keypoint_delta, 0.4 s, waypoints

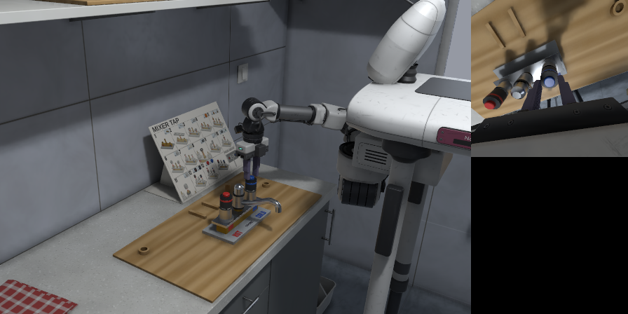R 69 639 1379, 0 100 0, 69 0 72, 32. Base. Camera 801, 1 39 92, 100 -3 0

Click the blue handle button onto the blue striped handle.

R500486499499500501499500501 B500500500
